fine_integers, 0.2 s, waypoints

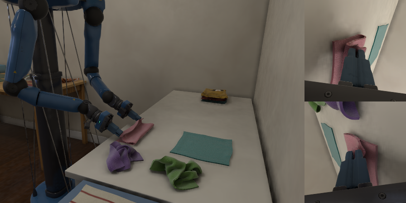R 422 -112 840, 88 -1 -48, -48 0 -88, 3. L 429 101 842, 88 -1 -47, 47 0 88, 3. Base. Camera 905 -971 1287, -33 90 -28, 94 35 2
42223,-11224,84013,-15573,15779,-9431,310,42887,10135,84161,15664,15588,9295,307,0,0,0

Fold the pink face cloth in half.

42235,-11276,84026,-15505,15717,-9499,2412,42836,10292,84111,15640,15632,9369,2421,-4,5,0
